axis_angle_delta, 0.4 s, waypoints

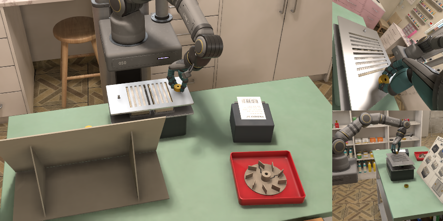R 479 96 920, 0 0 -100, -86 -51 0, 20, tips 12 22 104, 21 55 105, 5 55 105. Base. Camera 1567 -180 1748, -75 16 -64, 22 98 0

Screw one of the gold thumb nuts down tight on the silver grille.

position: 0.0 0.1 0.1; rotation: 0.00 0.00 1.00 24.4; gripper: 2.5; thumb: 0.0 -0.3 0.0; index: 0.0 0.2 0.0; middle: 0.1 0.2 0.0
base: 0.0 0.0 0.0
